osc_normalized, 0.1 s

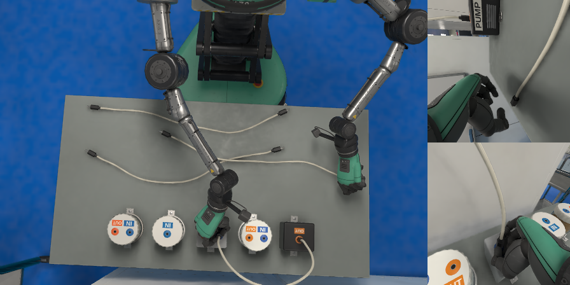R 743 -24 94, 35 34 -87, 69 -72 0, 2, tips 18 35 106, 18 59 108, 7 45 62, -10 44 56, -22 42 51. L 554 402 43, 23 69 -68, -95 31 0, 14, tips 17 -26 106, 17 -67 108, 6 -43 74, -10 -40 66, -22 -39 60. Base. Camera 676 -68 1474, -15 1 -99, -5 100 2

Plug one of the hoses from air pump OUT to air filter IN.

[0.000, 0.000, 0.000, -0.019, 0.013, 0.001, 0.99, 0.000, 0.000, 0.000, 0.000, -0.004, -0.008, 0.000, 0.000, 0.000, 0.000, 0.000, 0.000, 0.000, 0.000, 0.000, 0.000, 0.000, 0.000, 0.000, 0.000, 0.000, 0.70, 0.000, 0.000, 0.000, 0.000, 0.000, 0.000, 0.000, 0.000, 0.000, 0.000, 0.000, 0.000, 0.000, 0.000, 0.000, 0.000, 0.000, 0.000]
